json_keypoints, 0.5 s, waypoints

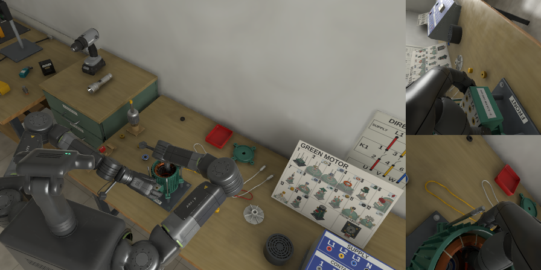R 500 -96 111, -16 -1 -99, 98 -9 -15, 21, tips 15 30 124, 17 66 125, 4 65 125, -12 58 121, -28 62 109. L 365 -65 122, 53 -14 -84, 25 97 -1, 56, tips 16 -9 125, 24 -80 126, 7 -81 125, -10 -43 56, -22 -42 51. Base. Camera -213 -424 1225, 64 18 -75, 32 -94 5
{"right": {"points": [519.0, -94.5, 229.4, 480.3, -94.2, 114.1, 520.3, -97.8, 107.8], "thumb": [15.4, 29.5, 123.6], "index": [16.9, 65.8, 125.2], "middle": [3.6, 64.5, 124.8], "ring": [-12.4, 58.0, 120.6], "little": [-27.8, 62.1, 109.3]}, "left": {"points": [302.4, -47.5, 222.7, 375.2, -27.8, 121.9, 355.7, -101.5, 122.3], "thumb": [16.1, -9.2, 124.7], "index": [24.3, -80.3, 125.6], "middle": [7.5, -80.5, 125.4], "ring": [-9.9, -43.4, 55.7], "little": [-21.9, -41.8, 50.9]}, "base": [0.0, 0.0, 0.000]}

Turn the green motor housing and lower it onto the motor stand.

{"right": {"points": [519.2, -94.7, 229.3, 477.2, -94.1, 114.6, 522.0, -98.3, 107.2], "thumb": [15.4, 26.6, 123.3], "index": [16.6, 69.0, 125.3], "middle": [3.3, 67.3, 124.9], "ring": [-12.2, 60.7, 121.1], "little": [-27.8, 64.7, 109.3]}, "left": {"points": [301.6, -47.8, 222.7, 374.9, -25.6, 121.9, 354.8, -104.1, 122.5], "thumb": [16.7, -6.4, 124.5], "index": [24.3, -83.1, 125.9], "middle": [7.3, -83.2, 125.7], "ring": [-10.1, -43.6, 55.5], "little": [-21.5, -41.8, 50.9]}, "base": [-0.1, 0.0, 0.000]}
